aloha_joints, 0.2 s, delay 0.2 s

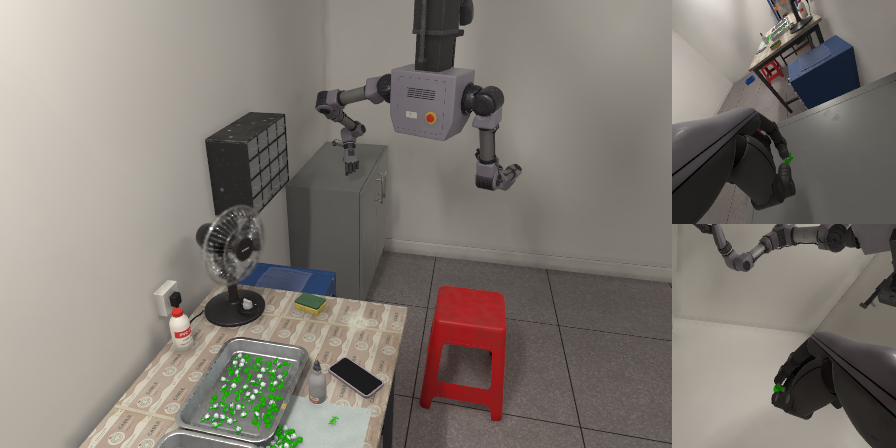R joints 7 2 77 123 -70 -160, 521 -26 962, 81 58 3, -43 56 71, 8, tips 15 33 124, 21 57 126, 5 55 125, -12 42 58, -28 39 52. L joints -39 73 98 96 -80 -139, 151 537 840, 0 0 -100, 74 68 0, 0, tips 16 -34 108, 22 -54 110, 5 -44 71, -11 -41 63, -27 -38 56. Torso joints 524. Base. Camera -1849 -970 1797, 70 56 -45, 62 -79 -2
[-0.675, 1.281, 1.714, 1.679, -1.400, -2.433, 0.00, 0.016, -0.034, 0.108, 0.022, -0.054, 0.110, 0.005, -0.044, 0.071, -0.011, -0.041, 0.063, -0.027, -0.038, 0.056, 0.129, 0.036, 1.336, 2.154, -1.227, -2.790, 0.08, 0.015, 0.033, 0.124, 0.021, 0.057, 0.126, 0.005, 0.055, 0.125, -0.012, 0.042, 0.058, -0.028, 0.039, 0.052, 0.524, 0.000, 0.000, 0.000]

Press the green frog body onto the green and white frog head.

[-0.828, 1.479, 1.753, 1.861, -1.222, -2.462, 0.00, 0.016, -0.035, 0.108, 0.022, -0.052, 0.109, 0.005, -0.044, 0.071, -0.011, -0.041, 0.063, -0.027, -0.038, 0.057, 0.128, 0.036, 1.338, 2.154, -1.226, -2.789, 0.00, 0.016, 0.043, 0.122, 0.020, 0.050, 0.124, 0.005, 0.052, 0.124, -0.012, 0.042, 0.058, -0.027, 0.040, 0.052, 0.524, 0.000, 0.000, 0.000]
